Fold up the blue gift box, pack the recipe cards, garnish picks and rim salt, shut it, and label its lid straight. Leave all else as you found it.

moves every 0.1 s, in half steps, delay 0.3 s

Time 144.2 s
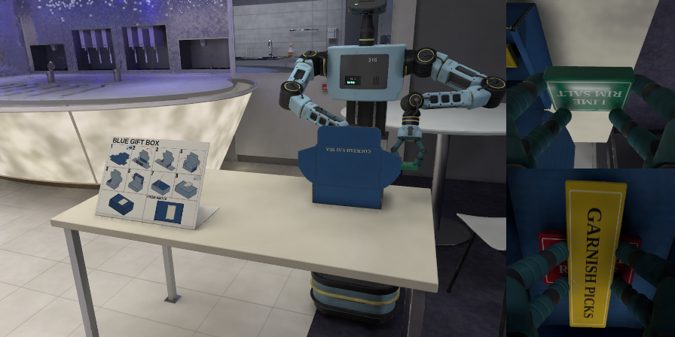C519 R589649609500600500473500404036t519475631i519528631m481526631r481473631e539563658 L641620602488593465594500467068t518541631i519456631m481471631r481529631e723563629

hold
hold
hold
R499500503t500509498i500484496m500485496r500515496 Lt500493500i500512500m500505500r500495500
Rt500502500i500497500m500497500r500503500 Lt500487499i500520499m500513499r500487499
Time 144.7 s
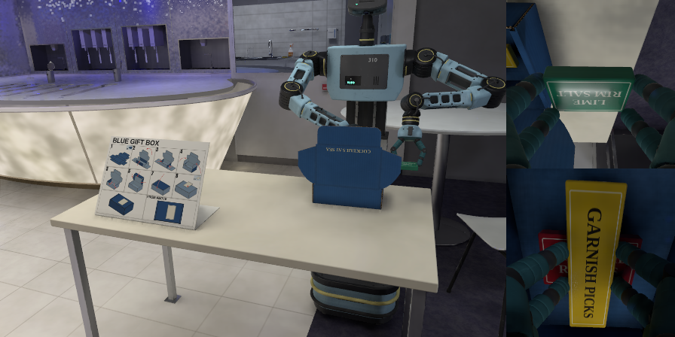C519 R589649609500600500473500404036t519475631i519528631m481526631r481473631e539563658 L641620602488593465594500467071t518542631i519455631m481462631r481538631e723563629

Rt500498500i500502500m500502500r500498500 Lt500484499i500525498m500517498r500483498
Rt500496500i500504500m500504500r500496500 Lt500480497i500529495m500520496r500481496
Rt500491500i500508500m500508500r500492500 Lt500479497
Rt500484500i500514500m500515500r500486500
Rt500484499i500516499m500516499r500485499
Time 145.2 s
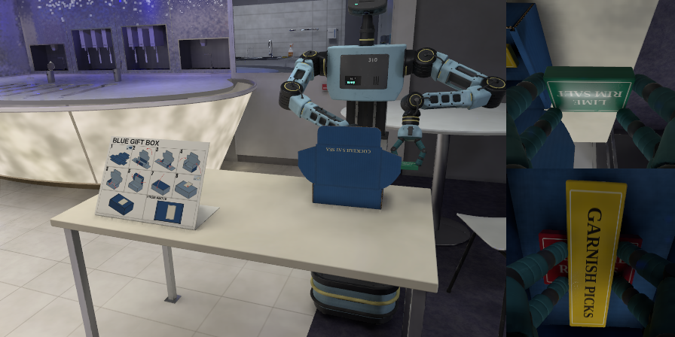C519 R589649609500600500473500404040t519474631i519530631m481527631r481471631e539563658 L641620602488593465594500467069t518542631i519456631m481464631r481533631e723563629

Ri500514499m500514499r500488499
Rt500499500i500506500m500508500r500498500
Rt500503500i500497500m500499500r500502500
Rt500504501i500494501m500496501
Rm500495500r500503500
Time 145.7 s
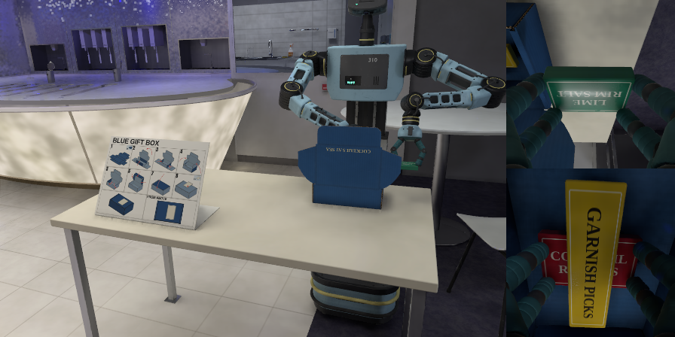C519 R589649609500600500473500404074t519456630i519546630m481544630r481456631e539563658 L641620602488593465594500467069t518541631i519456631m481464631r481533631e723563629

Lt500481498i500528496m500519496r500483496
Ri500499500m500499500r500501500
Rt500504500i500494500m500494500r500506500
Rt500506500i500490500m500491500r500510500
R499492503i500492500m500492500r500508500
R499478503t500502500m500497500r500503500
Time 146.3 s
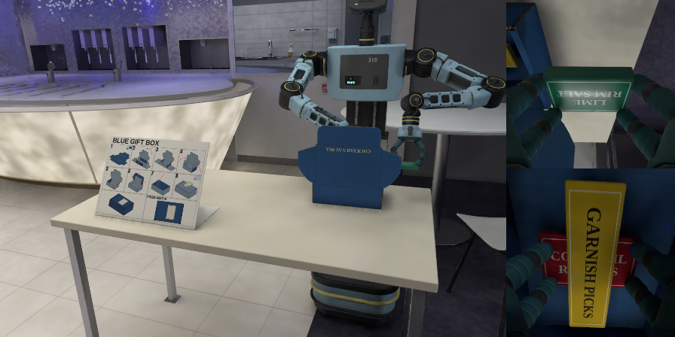C519 R589649609500600500473500404065t519460631i519541631m481540631r481460631e539563658 L641620602488593465594500467069t518541631i519456631m481464631r481533631e723563629

R498454507t500498500i500502500m500503500r500496500
R498420516t500495500i500506500m500507500r500493500
R492396529500498500500m500506500
R479386540499492498500e440442517
R459396550497478499500e425440533 L495498504
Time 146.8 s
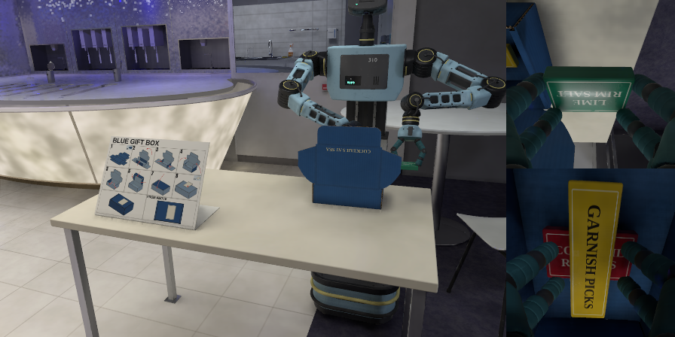C519 R589644609500600500473500404055t519464631i519535631m481535631r481465631e537562658 L641620602488593465594500467069t518541631i519456631m481464631r481533631e723563629

R430418557492450497500e410446556 L487498505
R405440558489424494500e396454585 L463500510
R386456559486408492500 L424506519498500501500
R377464558486402492500 L387508529496500501500
R375468559484400493500 L365510535
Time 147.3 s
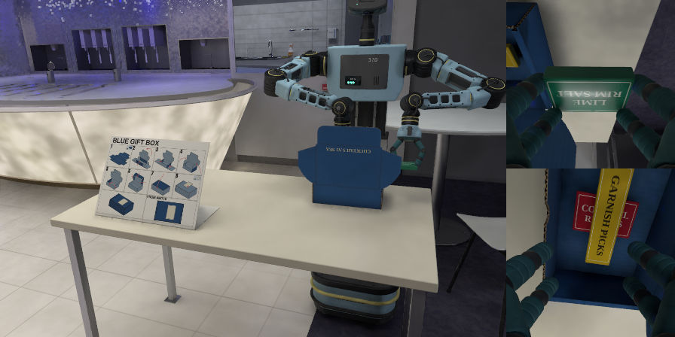C519 R582623618502600496490496401064t519460631i519540631m481540631r481461631e523551663 L640620602488593465594500467069t518541631i519456631m481464631r481533631e722564629

R375468559484400491500 L360510537496500501500
R377468558484400491500 L358508538496500501500
R376466556484400493500 L362512536496500501500
R378468556484402493500 L371518532
R394472547487414494500 L391532523497502503500
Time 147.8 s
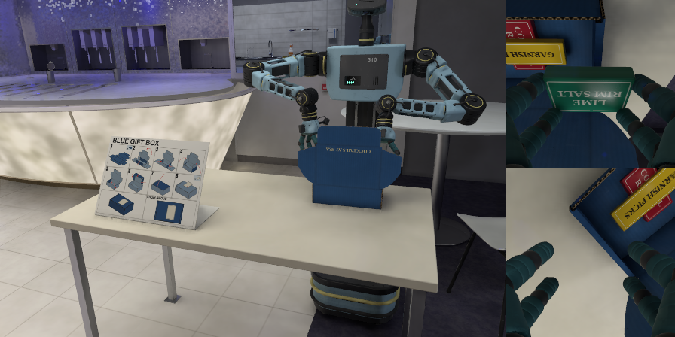C519 R556616629514598489557483419064t519460631i519540631m481540631r481460631e503544689 L615622607488592463594500467069t518541631i519456631m481464631r481533631e701577623

R433482532492444495500 L424554510497502503500
R470490516 L455572496
L481576490
L496570491
L500556496
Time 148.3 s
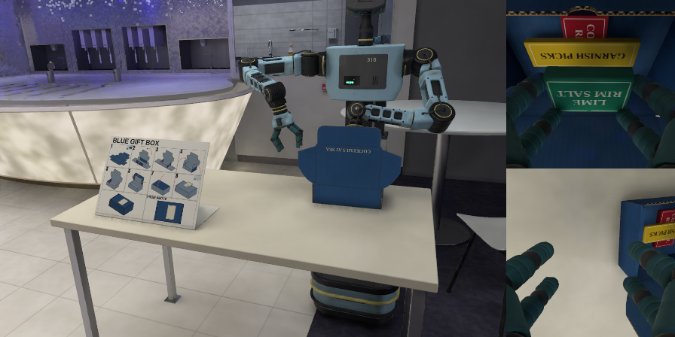C519 R535610639525596491590474466064t519460631i519540631m481540631r481460631e498541714 L591629612487591462594499467069t518541631i519456631m481465631r481533631e675584623

L504542499
hold
L505510502
hold
hold
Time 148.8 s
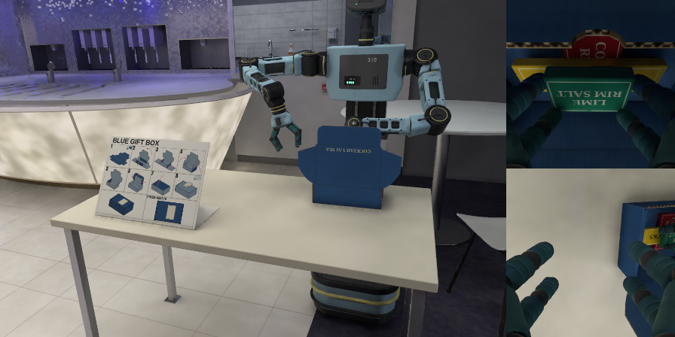C519 R534610639525597491591474468064t519460631i519540631m481540631r481460631e497541715 L589642610487591461594500467069t518541631i519456631m481465631r481533631e673587626

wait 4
L504500500
hold
L504498500
hold
hold
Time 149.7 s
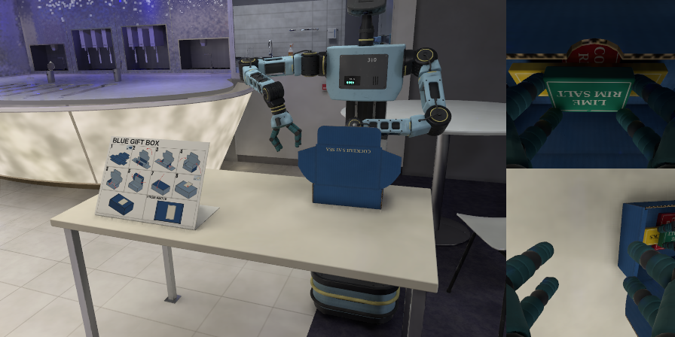C519 R534610639525597491591474468064t519460631i519540631m481540631r481460631e497541715 L590643610486591461594500467069t518541631i519456631m481465631r481533631e673588626

hold
Lt500484498i499523497m499515497r499486497
Lt500493500i500510500m500506499r500494499
L503500501t500501500i500499500m500499500r500501500
Lt500503500i500498500m500497500r500503500
Lt500505500i500496500m500495500r500506500
Lt500514500i500487500m500482500r500520500
Lt500512500m500484500r500518500
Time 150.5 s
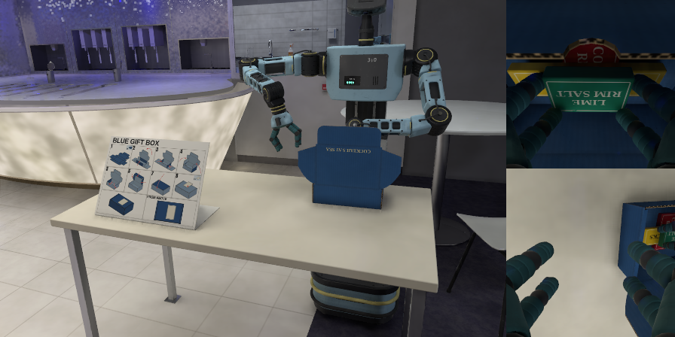C519 R534610639525597491591474468064t519460631i519540631m481540631r481460631e497541715 L590643610486591461594500467072t518542631i519454631m481464631r481533631e674588626

Lt500506500i500494500
Li500502500
hold
hold
hold
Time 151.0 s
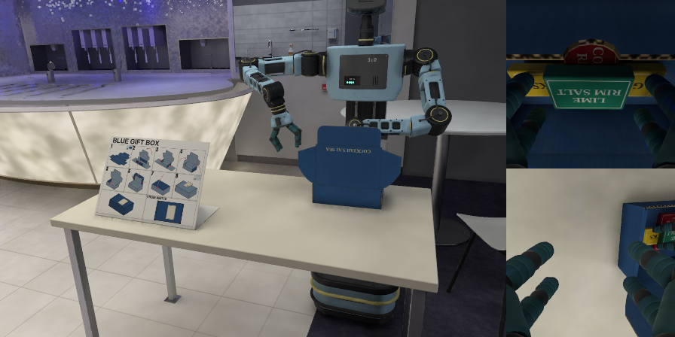C519 R534610639525597491591474468064t519460631i519540631m481540631r481460631e497541715 L590643610486591461594500467095t518555631i519443631m481448631r481552631e674588626

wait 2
L503496501
L503472501
L505442502e499482481
L519416510509500496500
L538406520521500492500
L570420514521500492500
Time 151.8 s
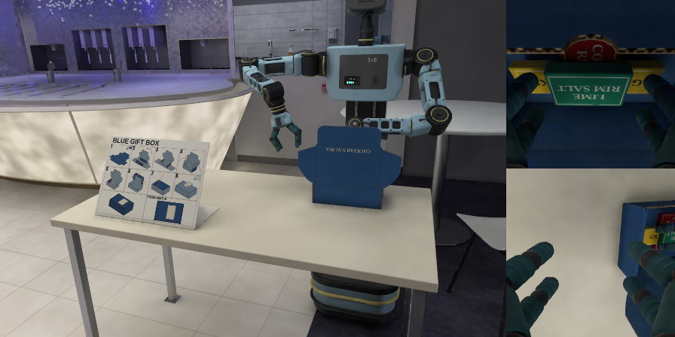C519 R534610639525597491591474468064t519460631i519540631m481540631r481460631e497541715 L590640610486591461594500466091t518554631i519447631m481447631r481553631e674587626

L595444502
L586470495
L554488496
hold
hold
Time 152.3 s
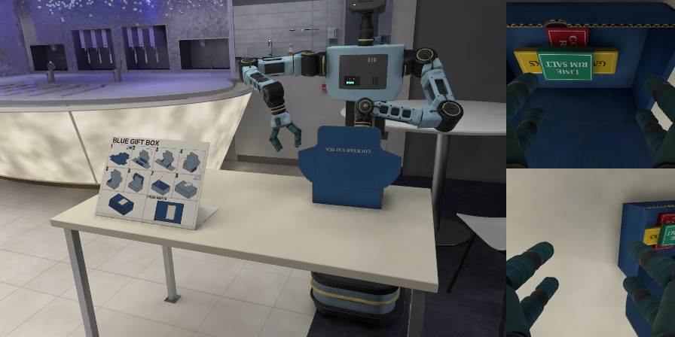C519 R534610639525596491591474468064t519460631i519540631m481540631r481460631e498541715 L601625612489595470594500466091t518554631i519447631m481447631r481553631e681583622

hold
L503498501
R506494493505506496500t500509500i500491500m500490500r500510500 L519502499501500502500t501490500i500509500m500510500r500490500
R511480474517520487500t500502500i500497500m500496500r500504500e502494454 L559512497503502507500t501488500i500512500m500512500r500488500
R514468454528534478500t500507499i500489499m500489499r500511499e504492432 L590520495504502511500t500488500i500512500m500512500r500488500
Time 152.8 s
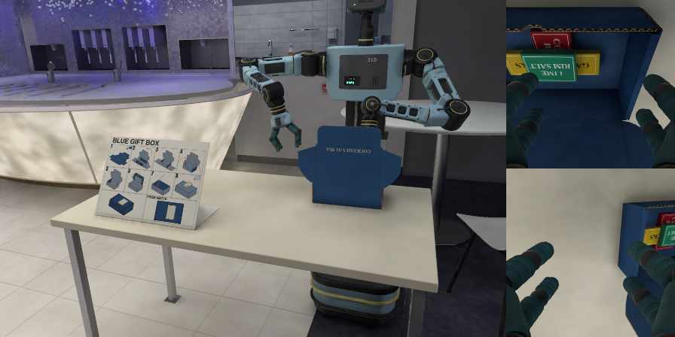C519 R534610639525596492591474468064t519460631i519540631m481540631r481460631e497541715 L606624612490595471594500466091t518554631i519447631m481447631r481553631e687582621

R520458441534542472500t500505500i500495500m500495500r500505500e509492413 L597522495505502513500t500488500i500511500m500512500r500488500
R522456436537546469500t500505500i500495500m500495500r500505500 L578516498504502509500t500488500i500512500m500512500r500488500
R521456436539546468500t500505500i500496500m500497500r500503500 L545508500502502506500t500488500i500512500m500512500r500488500
R517458438539548468500t500506499i500490499m500491499r500509499 Lt500495500i500510500m500505500r500495500
R517458440537548469500t500502500i500498500m500499500r500501500 Lt500496500i500505500m500505500r500495500
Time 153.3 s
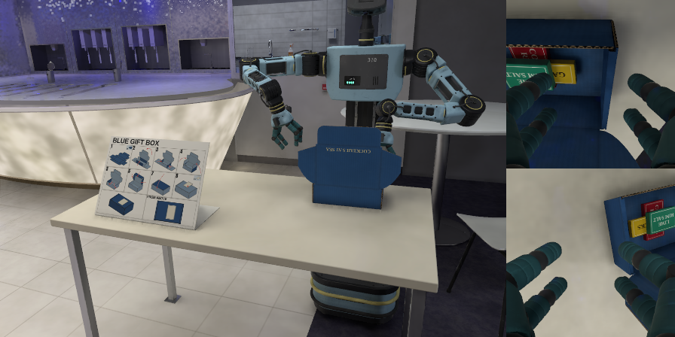C519 R537605631536593501579470447047t519468631i519531631m481530631r481470631e498540706 L619627611483595473594506466061t519538631i519460631m481461631r481539631e702579624

R517458440537548469500 L501500502i500503499m500504499r500496499
R519456439537546469500 Lt500493499i500508498m500510498r500490498
R519458439537546469500 Lt500498500i500503500m500503500r500497500
R520458441537548469500 Lt500501500i500500501m500500501r500501500
R520460441537548469500 Li500497501m500497501r500503501
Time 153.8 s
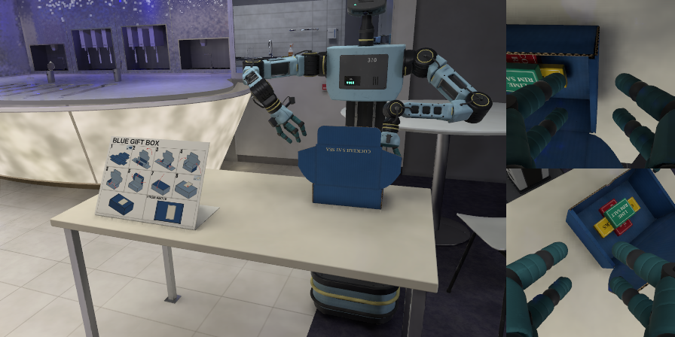C519 R541596618559580510548475416038t519472631i519527631m481527631r481473631e502540690 L622628611482595474593508465041t519529631i519471631m481471631r481529631e709576627

R520458441537548469500 Lt500502500
R520458441537548469500
R520458441536548467500e528522461
R517464450533542470500e525526469
R511476468521528481500e516522485
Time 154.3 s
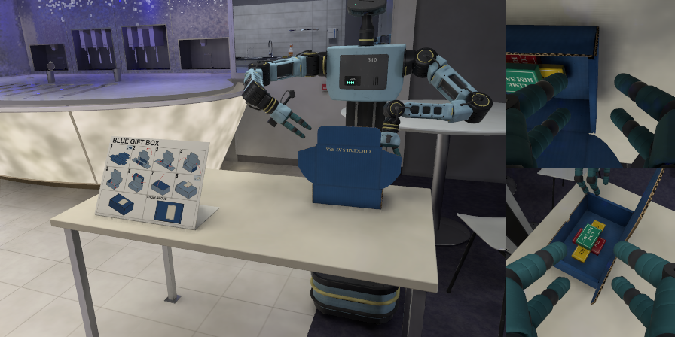C519 R545586605578562506512495401040t519472631i519528631m481528631r481472631e508543678 L622628611482595474593508465040t519528631i519472631m481473631r481528631e709576627

hold
hold
hold
hold
hold
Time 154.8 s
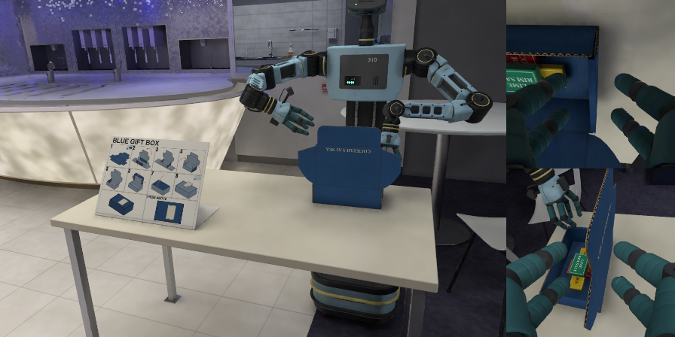C519 R548581596587549497490513401040t519472631i519528631m481528631r481472631e512547673 L622628611482595474593508465040t519528631i519472631m481472631r481528631e709576627

hold
R503498503 L501500502
L501502502
hold
hold
R501498504
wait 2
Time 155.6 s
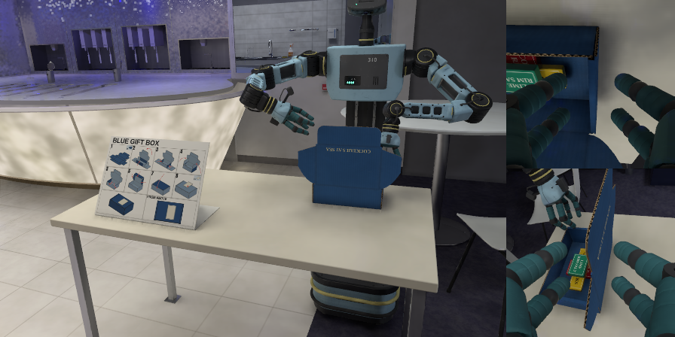C519 R548581596587549497490513401040t519472631i519528631m481528631r481472631e512547673 L622628611482595474593508465040t519528631i519472631m481472631r481528631e709576627

R527512503t500504500i500496500m500497500r500503500 L495524493t500497500i500504500m500504500r500497500
R552526501t500505500i500495500m500496500r500505500e504526500 L492550486t500495500i500505500m500505500r500495500
R568536499t500505500i500495500m500496500 L490566480i500505500m500505500
R568534499500502500500t500505500i500495500m500496500r500504500 L491562482500502500500t500495500i500505500m500505500r500495500
R548524501t500505500i500495500m500496500r500504500 L494540490t500495500i500505500m500505500r500495500
Rt500505500i500495500m500496500r500504500 L499520496t500495500i500505500m500505500r500495500
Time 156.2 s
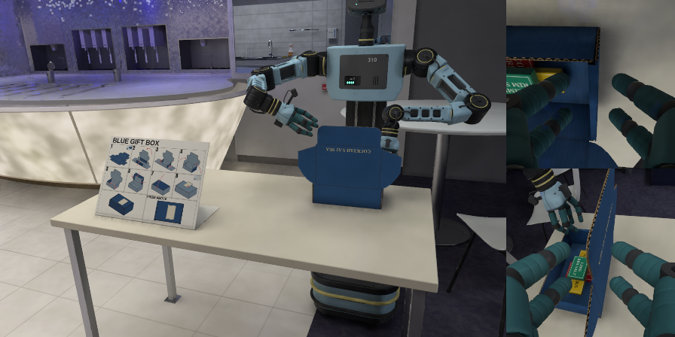C519 R554584596587549497490513401031t519477631i519524631m481525631r481476631e512550674 L621634609482595474593508465032t519524631i519476631m481476631r481524631e707578627

R508502503t500505500i500495500m500496500r500504500 Lt500495500i500505500m500505500r500495500
Rt500505500i500495500m500496500r500504500 Lt500495500i500505500m500505500r500495500
Rt500505500i500495500m500496500r500504500 Lt500495500i500505500m500505500r500495500
Rt500505500i500495500m500496500r500504500 Lt500495500i500505500m500505500r500495500
Rt500505500i500495500m500496500r500504500 Lt500495500i500505500m500505500r500495500
